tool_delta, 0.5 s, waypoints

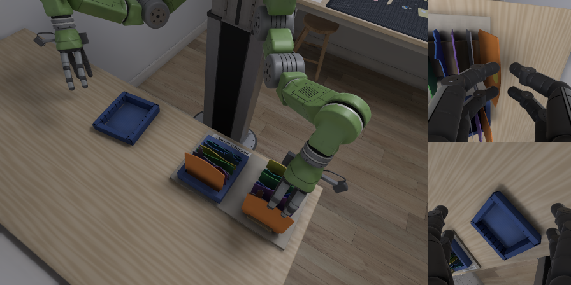R -391 595 637, 12 89 -45, -27 46 84, 126, tips 19 -74 147, 18 74 147, -18 74 147, -18 -74 147. L 197 586 231, -25 92 -30, -48 -39 -79, 12, tips 18 20 146, 18 -8 147, -18 -8 147, -18 20 147. Base. Camera 1574, 5 82 56, 100 -6 0

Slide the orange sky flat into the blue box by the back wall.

R500500500t500500500i500500500m500500500r500500500 L501487526500500499501t500500500i500500500m500499500r500500500 B500500500
